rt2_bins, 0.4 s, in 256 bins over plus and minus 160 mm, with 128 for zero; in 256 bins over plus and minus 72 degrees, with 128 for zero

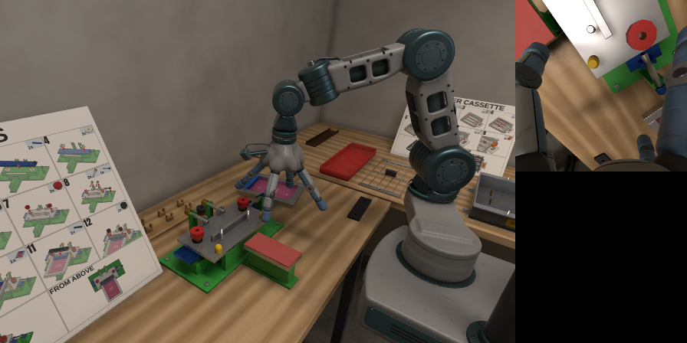R 433 46 119, 0 0 -100, 21 -98 0, 160, tips 0 -92 158, 115 0 146, 0 91 158, -114 0 146. Base. Camera 78 683 551, 50 -75 -44, -82 -57 5

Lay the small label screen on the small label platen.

0 132 122 134 128 128 128 0 128 129 128 133 128 124 128 128 128 123 128 124 128 128 128
